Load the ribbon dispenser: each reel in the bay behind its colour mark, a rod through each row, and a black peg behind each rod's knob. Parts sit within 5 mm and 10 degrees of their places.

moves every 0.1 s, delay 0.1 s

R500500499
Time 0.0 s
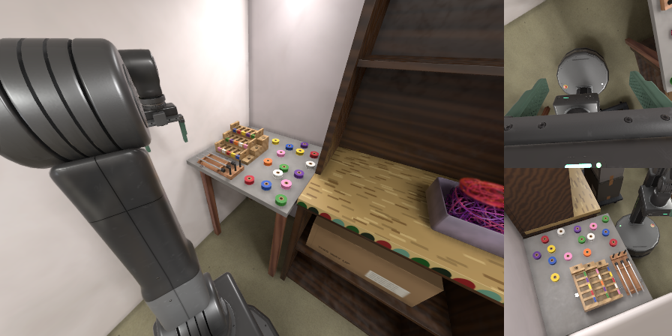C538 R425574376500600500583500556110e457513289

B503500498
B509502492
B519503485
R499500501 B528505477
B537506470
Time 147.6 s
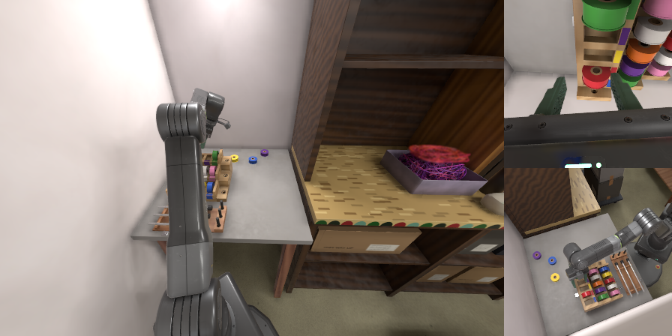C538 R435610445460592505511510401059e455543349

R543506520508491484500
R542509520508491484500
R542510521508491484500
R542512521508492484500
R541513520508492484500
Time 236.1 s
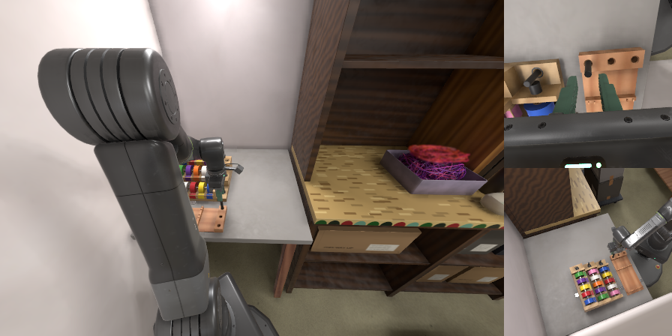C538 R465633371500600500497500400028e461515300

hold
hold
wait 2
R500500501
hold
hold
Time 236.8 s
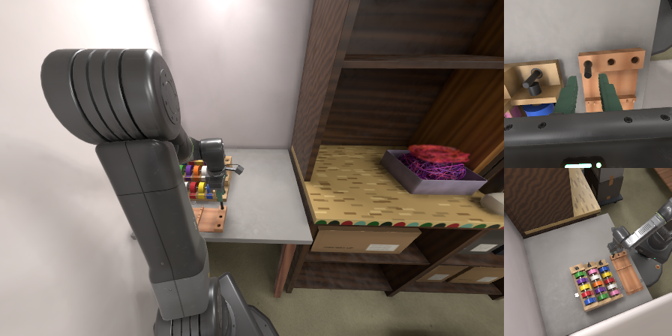C538 R465633371500600500497500400028e460515300

hold
R500505499
R500512499
R500519499
R500521499
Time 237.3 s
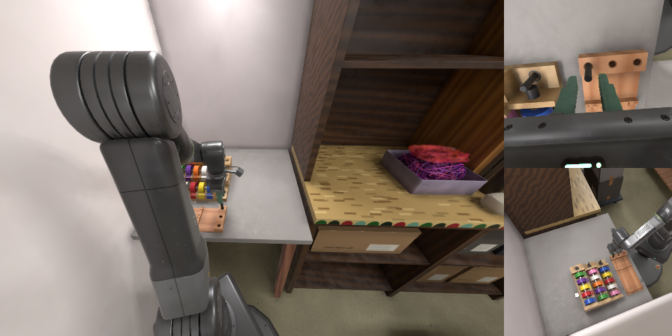C538 R465638371500600500497500400028e460516304

R500516499
R500509499
R500504499
hold
hold
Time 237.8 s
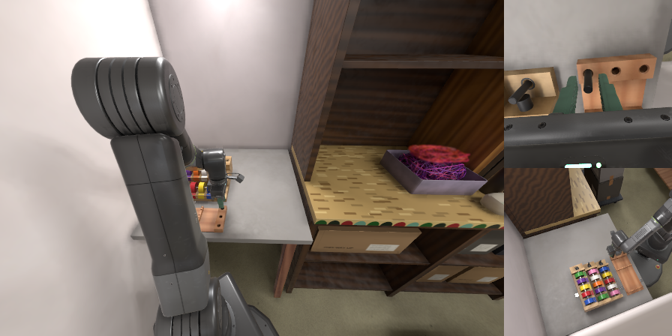C538 R465643371500600500497500400028e459518308

R500499499500500500472
hold
hold
hold
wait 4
R499494499
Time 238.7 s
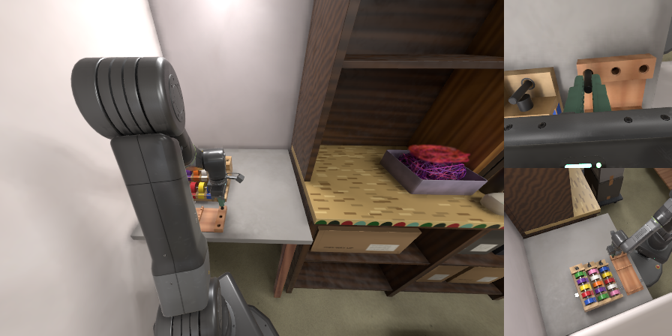C538 R465643371500600500497500400010e459518308

R499487500
R500477502
R500469506
R500464516
R500464526
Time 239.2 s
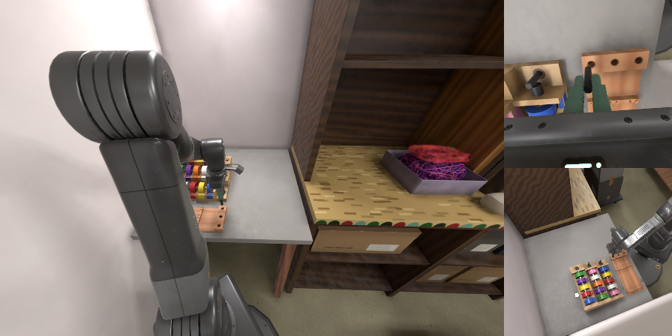C538 R465630375500600500497500400010e460516301

R500469534
R500474540
R500478543
R500481544
R500484545
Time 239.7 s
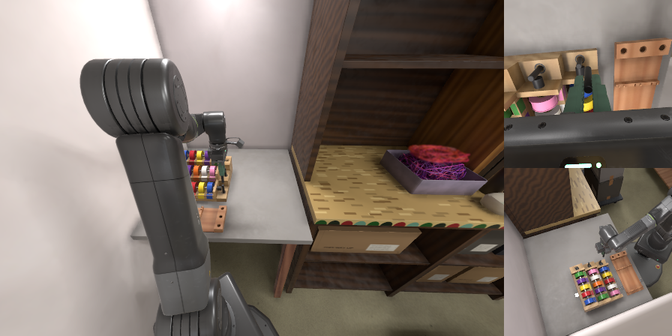C538 R465617394500600500497500400010e460518309

R500486545
R500487546
R500489546
R500492547
R500494546
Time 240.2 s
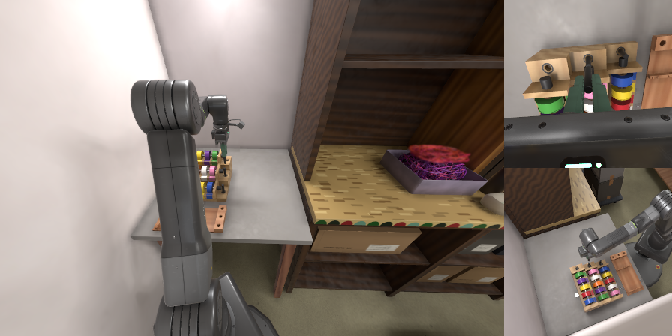C538 R465610420500600500497500400010e459527328

R501498541
R501502533
R500503520
R499502508
R499500501
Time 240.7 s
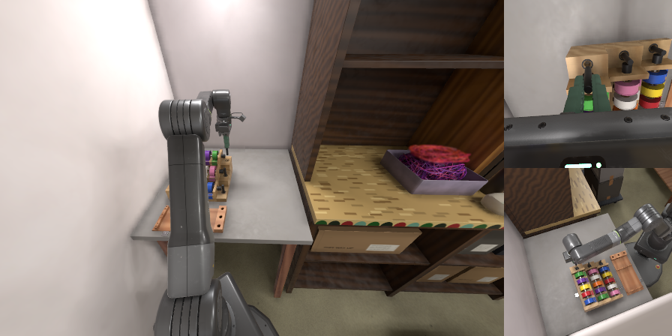C538 R465611438500600500497500400010e458540346

hold
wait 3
R500499497
hold
hold
hold
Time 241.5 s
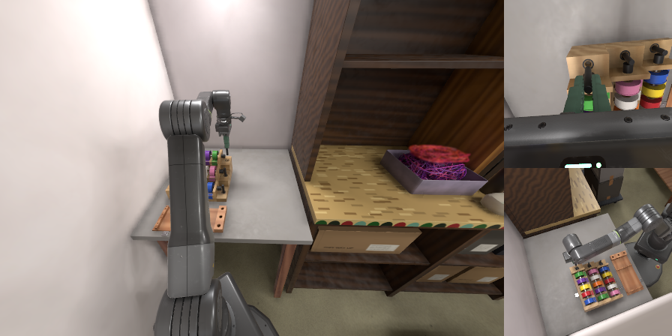C538 R465611438500600500497500400010e458541346

R499503499
R498508499
R497514498
R497518498
R499516499
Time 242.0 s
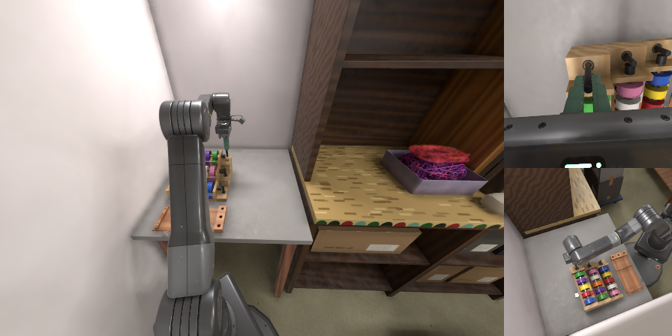C538 R465615438500600500497500400010e458541347

R500513499
R500511498
R500511498
R500512498
R500515499
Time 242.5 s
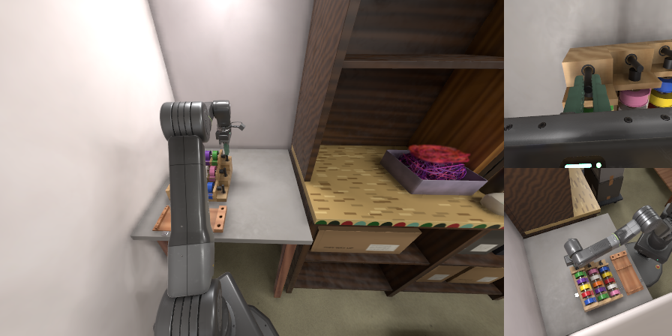C538 R464621439500600501497501400010e457542348

R500516499
R500516499
R500514498
R500513498
hold
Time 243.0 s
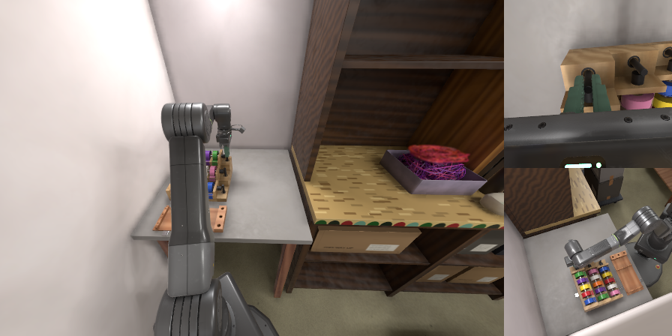C538 R464625439500600501497501400010e457543349

R500513499
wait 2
R500507499
R500502498
R500500498
R500498498
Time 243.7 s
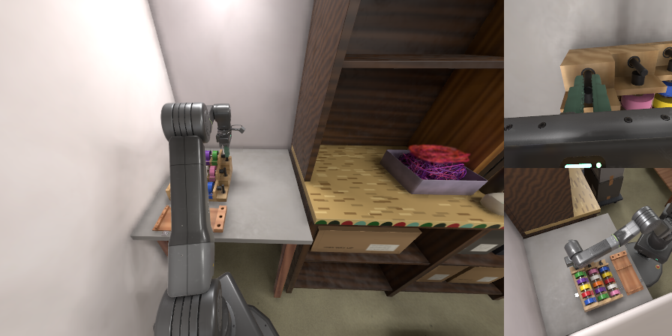C538 R464625438500600501497501400010e457543349

hold
hold
hold
R500499498
R500501498500500500518
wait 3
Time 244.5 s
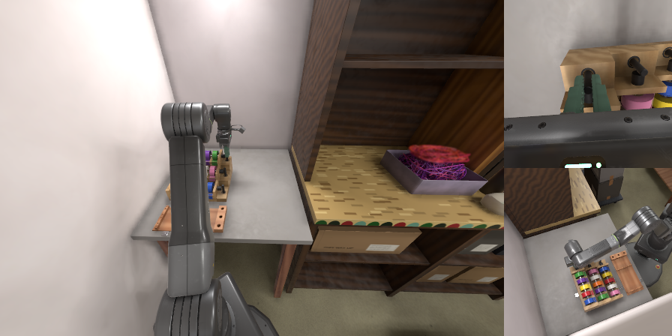C538 R464625438500600501497501400010e457543348

hold
hold
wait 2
R500493499
R500486499
R503477498
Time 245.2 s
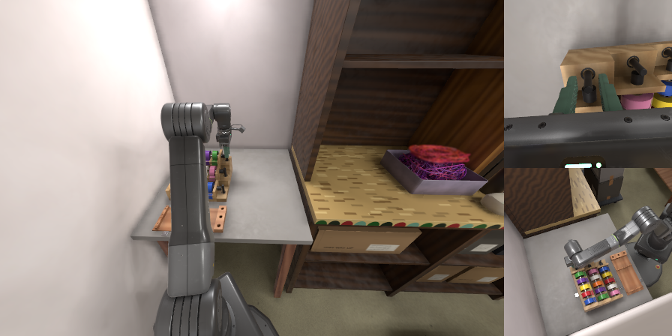C538 R465624438500600500497500400028e457543348

R506469498
R512463499
R515463498
R514470498
R509480498
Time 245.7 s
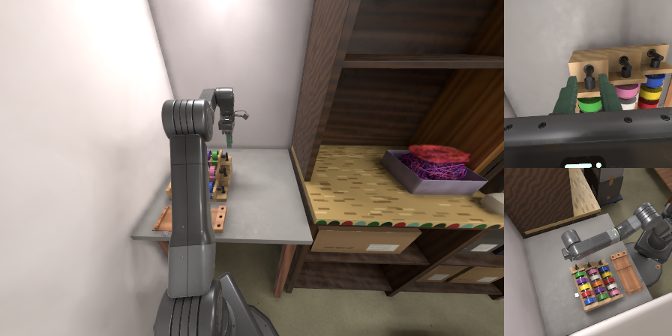C538 R470606438500600500497500400028e460540346

R504490498
hold
hold
hold
hold
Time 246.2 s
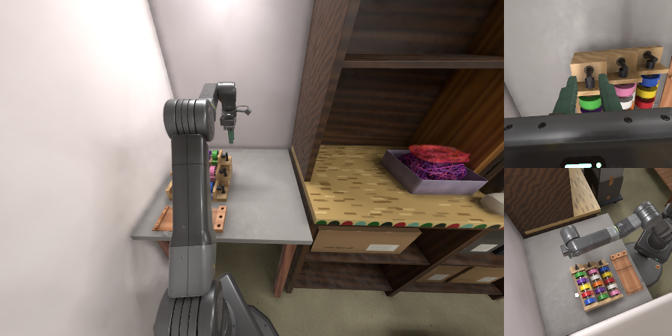C538 R472603438500600500497500400028e461540346

hold
hold
hold
R500499499
hold
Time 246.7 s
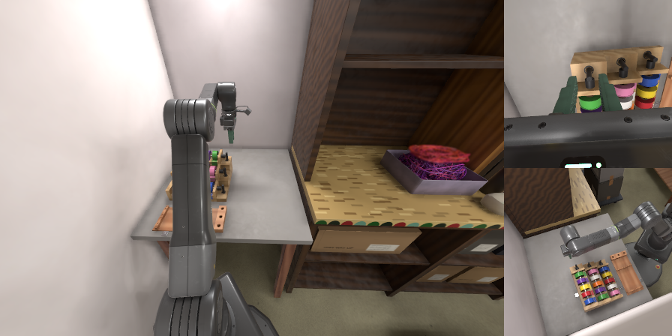C538 R472603438500600500497500400028e461540346

done
